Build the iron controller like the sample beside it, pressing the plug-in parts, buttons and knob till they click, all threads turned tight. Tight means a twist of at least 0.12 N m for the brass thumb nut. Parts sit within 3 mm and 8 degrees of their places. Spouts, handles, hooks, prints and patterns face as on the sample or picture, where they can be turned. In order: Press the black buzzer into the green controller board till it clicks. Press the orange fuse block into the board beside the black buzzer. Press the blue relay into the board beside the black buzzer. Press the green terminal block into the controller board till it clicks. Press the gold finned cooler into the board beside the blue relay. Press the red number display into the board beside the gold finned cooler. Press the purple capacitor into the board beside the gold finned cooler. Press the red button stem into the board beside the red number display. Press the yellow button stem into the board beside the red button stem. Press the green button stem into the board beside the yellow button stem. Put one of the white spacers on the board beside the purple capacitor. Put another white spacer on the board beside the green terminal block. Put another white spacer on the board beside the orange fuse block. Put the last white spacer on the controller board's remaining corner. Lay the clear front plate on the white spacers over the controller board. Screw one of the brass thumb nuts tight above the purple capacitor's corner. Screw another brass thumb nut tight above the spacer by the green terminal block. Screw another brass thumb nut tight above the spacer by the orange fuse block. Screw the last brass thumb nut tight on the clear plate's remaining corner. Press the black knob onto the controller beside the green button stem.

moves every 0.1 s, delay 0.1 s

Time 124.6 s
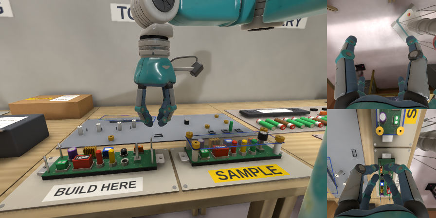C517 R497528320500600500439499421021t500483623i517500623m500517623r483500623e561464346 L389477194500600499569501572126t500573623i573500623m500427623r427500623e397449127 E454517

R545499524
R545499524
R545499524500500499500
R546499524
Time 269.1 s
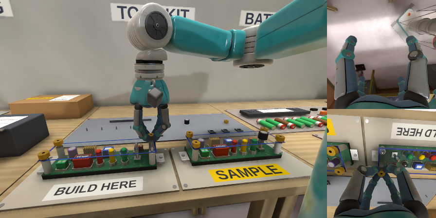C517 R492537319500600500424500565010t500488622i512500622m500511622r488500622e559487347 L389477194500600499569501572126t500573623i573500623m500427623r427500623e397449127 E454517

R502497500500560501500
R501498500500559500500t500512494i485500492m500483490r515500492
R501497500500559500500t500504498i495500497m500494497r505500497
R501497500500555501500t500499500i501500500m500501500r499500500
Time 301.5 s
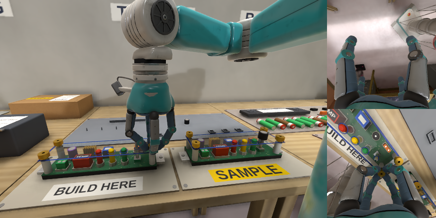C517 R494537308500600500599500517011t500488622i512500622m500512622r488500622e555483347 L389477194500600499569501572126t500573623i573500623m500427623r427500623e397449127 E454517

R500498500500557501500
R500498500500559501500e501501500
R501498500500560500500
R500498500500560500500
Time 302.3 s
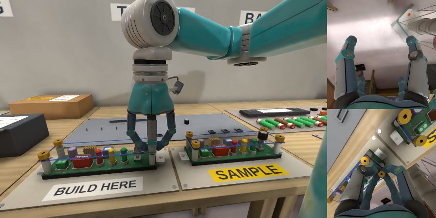C517 R494538308500600500500500400010t500489621i512500622m500512622r488500622e555486347 L389477194500600499569501572126t500573623i573500623m500427623r427500623e397449127 E454517

R500498500500559501500t500516490i475500483m500475483r525500482
R500498500500560501500t500514491i478500485m500478486r522500485
R500498500499560501500
R500498500499559501500t500513492i479500487m500480487r521500487
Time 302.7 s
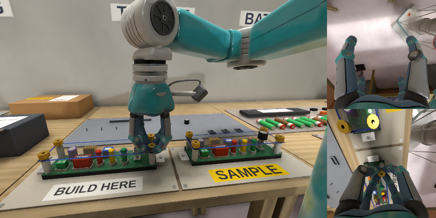C517 R494538308500600500422500438010t500488622i512500622m500512622r488500622e555488347 L389477194500600499569501572126t500573623i573500623m500427623r427500623e397449127 E454517

R500498500500559500500t500514491i477500485m500478486r522500485
R500498500500559500500t500516489i475500482m500475482r525500482
R500498500500559501500t500515491i476500484m500477485r524500484
R500498500500560501500t500516489i475500482m500476483r525500482
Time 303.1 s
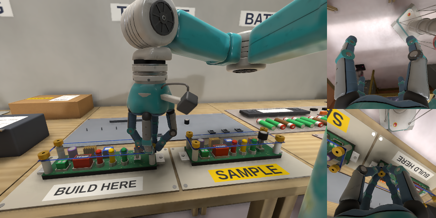C517 R494538308500600500402500521010t500489621i512500622m500512621r489500622e555490346 L389477194500600499569501572126t500573623i573500623m500427623r427500623e397449127 E454517

R500498500500560501500t500518488i472500479m500473480r528500479e500501500
R500497500500559501500t500519487i471500478m500472479r529500478
R500497500500559501500
R500498500500559501500t500515491i477500485m500478485r523500485
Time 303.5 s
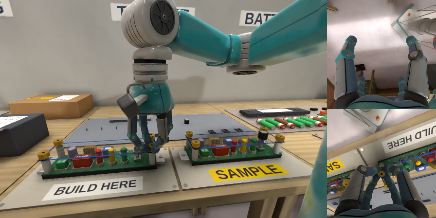C517 R494537308500600500455500589010t500489621i512500622m500512621r489500622e555492346 L389477194500600499569501572126t500573623i573500623m500427623r427500623e397449127 E454517

R500497500500559501500t500505497i492500496m500492496r509500496
R500497500500555501500t500499500i501500500m500501500r499500500
R501498500499535500500t500498500i502500500m500502500r498500500
R501498500500509500500t500497500i503500500m500503500r498500499
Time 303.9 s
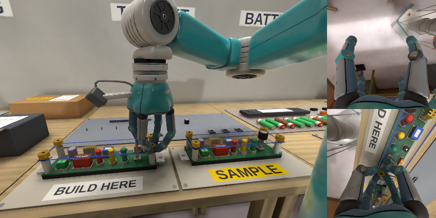C517 R494537308500600500535500594013t500487622i513500622m500513622r486500623e554494346 L389477194500600499569501572126t500573623i573500623m500427623r427500623e397449127 E454517

R500497500500477500500
R500496499500453500500r499500499
R501496499500443499500
R501497500501441499500
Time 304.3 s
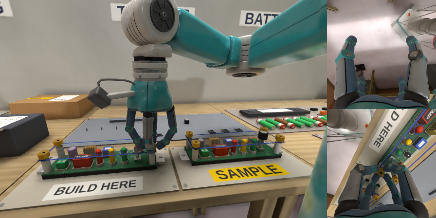C517 R494536308500600500494500600018t500484622i515500622m500515622r485500622e555493346 L389477194500600499569501572126t500573623i573500623m500427623r427500623e397449127 E454517

R500498500501441500500i502500500m500501500r498500501
R501499499500441500500t500498500i503500500m500502500r497500501
R501499499500440499500t500497501i503500501m500503501r497500501
R500498499500440499500
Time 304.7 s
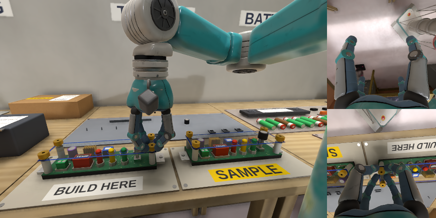C517 R494536308500600500418500558020t500483622i517500622m500516622r483500622e555491346 L389477194500600499569501572126t500573623i573500623m500427623r427500623e397449127 E454517

R500498500500441499500m500502501r498500501
R501499500501441500500
R501499500501441500500i501500500
R500499499500441499500
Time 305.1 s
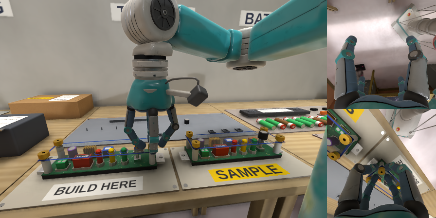C517 R494536308500600500404500472024t500482623i518500623m500518623r481500623e555488347 L389477194500600499569501572126t500573623i573500623m500427623r427500623e397449127 E454517

R500499499500441499500
R500499500500440500500
R501498500501440500500
R501498499501441500500
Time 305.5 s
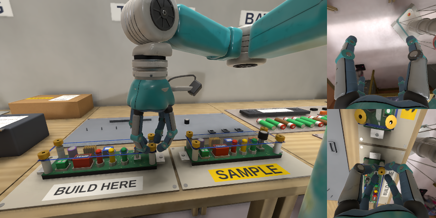C517 R494536308500600500462500408024t500481623i519500623m500518623r481500623e555487347 L389477194500600499569501572126t500573623i573500623m500427623r427500623e397449127 E454517

R500499499500441499500
R500499500500441499500
R500499500500441500500
R501499499500441500500
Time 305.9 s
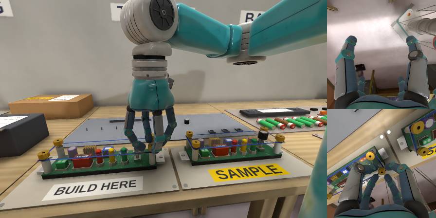C517 R494536308500600500548500412024t500481623i519500623m500518623r481500623e554485347 L389477194500600499569501572126t500573623i573500623m500427623r427500623e397449127 E454517

R501500499501441500500
R501500500501441500500t500503500i496500500m500496500r505500500
R500501500501440499500t500504500i495500500
R500502500500444499500t500504500m500495500r506500500
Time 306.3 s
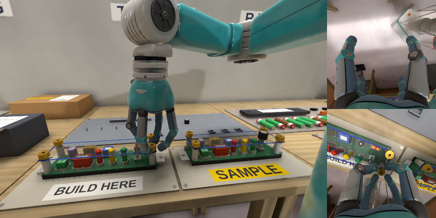C517 R494537308500600500598500482021t500483623i518500623m500517623r482500623e555484347 L389477194500600499569501572126t500573623i573500623m500427623r427500623e397449127 E454517

R500501499500466500500t500504500i495500500m500495500r506500500
R501499500500488500500t500504500i495500500m500496500r504500500
R501499500t500504498i492500496m500492496r509500496
Rt500511493i482500489m500482489r519500488
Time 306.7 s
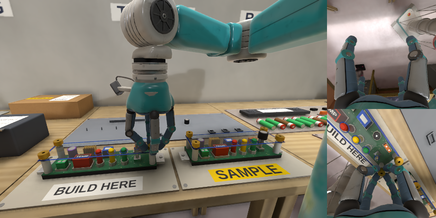C517 R494537308500600500597500524014t500486623i514500624m500514624r486500624e554484347 L389477194500600499569501572126t500573623i573500623m500427623r427500623e397449127 E454517

Rt500517489i475500482m500475482r527500481
Rt500515491i477500485m500477485r524500483
R500498500500514501500t500517489i474500482m500475482r527500480
R500498500500537501500t500513492i479500487m500480487r522500485
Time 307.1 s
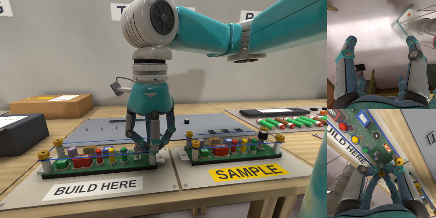C517 R494538308500600500598500521010t500488622i512500622m500512622r488500623e554484347 L389477194500600499569501572126t500573623i573500623m500427623r427500623e397449127 E454517

R500498500500553501500i479500486
R500498500500558500500
R500498500500559500500t500515491i478500485m500478486r524500484
R500498500500560501500
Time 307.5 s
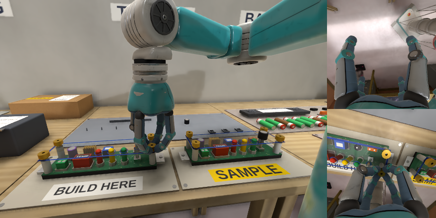C517 R494538308500600500585500447011t500488622i512500622m500512622r488500622e555485347 L389477194500600499569501572126t500573623i573500623m500427623r427500623e397449127 E454517

R500498500500560501500t500513492i479500486m500480487r522500485
R500498500500559501500t500515490i476500483m500477484r525500482e500500500
R500498500500559500500t500514491i478500485m500478486r523500484
R501498500499559500500t500515490i476500483m500477484r525500482
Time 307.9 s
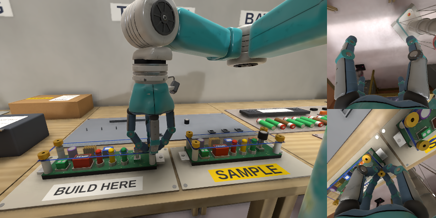C517 R494538308500600500511500401010t500488621i512500622m500512622r488500622e555487347 L389477194500600499570501572126t500573623i573500623m500427623r427500623e397449127 E454517

R501498500499559501500t500517488i473500480m500474481r527500479
R501498500500560501500t500513492i479500486m500480487r522500485
R500497500500560500500t500514491i478500485m500478485r523500484
R500497500500559500500t500513493i479500487m500479487r522500486
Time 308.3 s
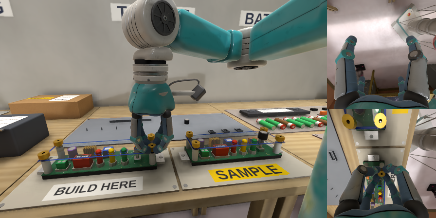C517 R494538308500600500429500429010t500488621i512500622m500512622r489500622e555488347 L389477194500600499569501572126t500573623i573500623m500427623r427500623e397449127 E454517

R501498500500559501500t500513492i479500486
R501498500500559501500t500515490i476500483m500477484r524500483
R500498500500560500500t500518488i473500480m500474481r527500480
R500498500500560500500t500520486i471500477m500471478r530500476
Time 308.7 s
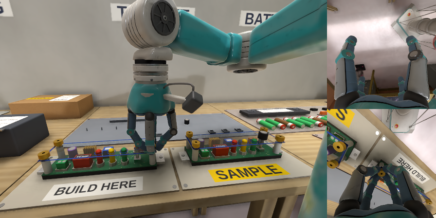C517 R494538308500600500401500510010t500488621i512500622m500512622r489500622e555490346 L389477194500600499569501572126t500573623i573500623m500427623r427500623e397449127 E454517

R500498500500559501500r530500477
R500498500500559501500
R500497500499551501500
R500497500500535501500
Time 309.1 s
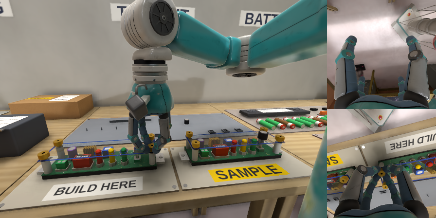C517 R494538308500600500444500583010t500488621i512500622m500511622r489500622e554493346 L389477194500600499569501572126t500573623i573500623m500427623r427500623e397449127 E454517

R500498500500524501500
R500497500500521500500
R500497500500520500500
R500497500500520500500
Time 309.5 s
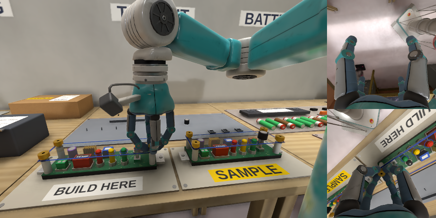C517 R494538308500600500478500598009t500488621i512500621m500511622r489500622e555494346 L389477194500600499569501572126t500573623i573500623m500427623r427500623e397449127 E454517

R500497500500520501500t500510494i484500491m500485491r516500490
R500499500500499500500t500499500i499500500m500499500r501500500
Rt500498500i501500500m500501500r499500500
Rt500498500i503500500m500503500r498500500
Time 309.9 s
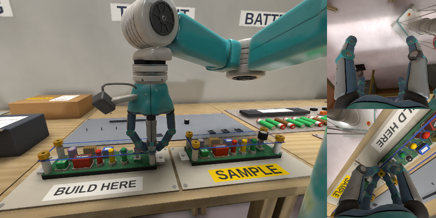C517 R494538308500600500488500599012t500487622i513500622m500512622r487500623e555495345 L389477194500600499569501572126t500573623i573500623m500427623r427500623e397449127 E454517

R501499499t500498499i503500499m500503499r498500499
hold
Rt500499500
Rt500499501i502500501m500503501r497500500
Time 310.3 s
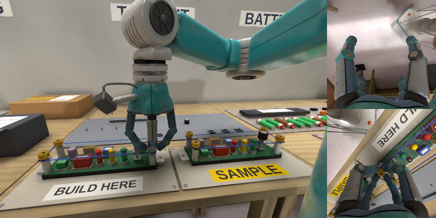C517 R494538308500600500488500599017t500484621i516500621m500515621r485500622e555495346 L389477194500600499569501572126t500573623i573500623m500427623r427500623e397449127 E454517

Rt500498501i503500501m500503501r496500500
R501494500t500498501m500503501r496500501
R502486501t500498501i502500501e501488503
R506482511500499500500m500502501e513475505
R513483525500497500500t500497501i503500501m500503501r497500501e528472503
